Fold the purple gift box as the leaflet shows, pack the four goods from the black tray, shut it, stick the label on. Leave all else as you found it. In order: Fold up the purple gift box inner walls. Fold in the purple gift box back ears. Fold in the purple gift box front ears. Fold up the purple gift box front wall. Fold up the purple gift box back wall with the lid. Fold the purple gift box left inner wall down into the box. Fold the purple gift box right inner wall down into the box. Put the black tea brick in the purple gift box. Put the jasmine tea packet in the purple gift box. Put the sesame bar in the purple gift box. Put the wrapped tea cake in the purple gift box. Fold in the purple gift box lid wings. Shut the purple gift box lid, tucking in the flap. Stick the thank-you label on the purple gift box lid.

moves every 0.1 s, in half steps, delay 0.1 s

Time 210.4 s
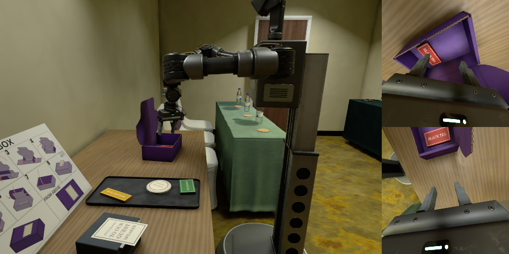C515 R471569616497597474402502518044e528482658 L468588544483598512420493441072e485503481

L524500349489548492500e511476367
L525502347490540493500
L527506349489534495500
L526508350490528493500
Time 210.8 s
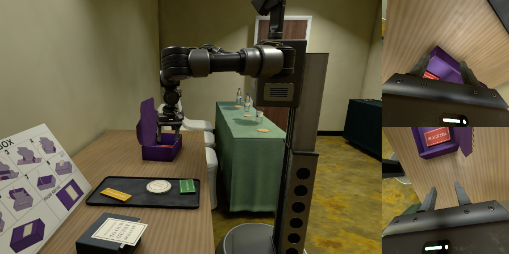C515 R471569616498597474402502518044e527482658 L473587515490599510405494469072e486499455

L527510351490524493500
L531512354492520494500
L536514353492516494500e560496388
L541520356492514494500e564498396
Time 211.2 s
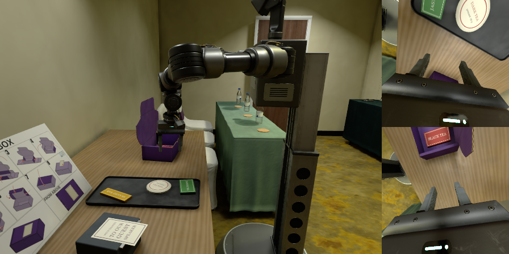C515 R471569616497597474402502518044e527482658 L478590486495600505401496485072e495499431

L549526365495512494500e572504402
L570538398495510494500
L582544436495506496500
L562536469
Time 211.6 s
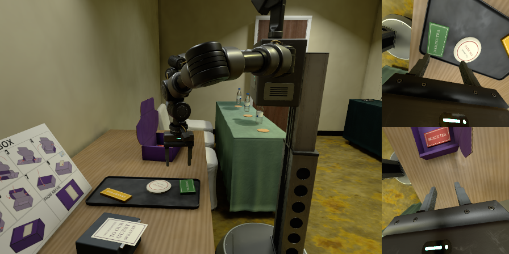C515 R471569616497597474402502518044e527481658 L489596462499600502400499493072e508500411

L527512490498500499500
hold
hold
hold
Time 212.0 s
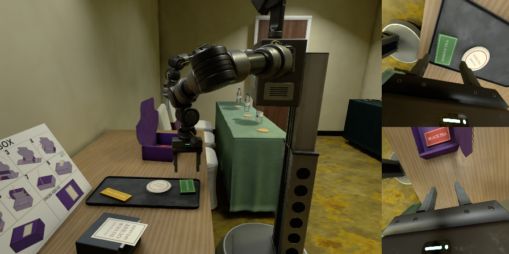C515 R471569616497597474402502518044e527481658 L495599460500600501400500493072e512502408

hold
L504528501500500500497
L507554500500500500497
L509566502
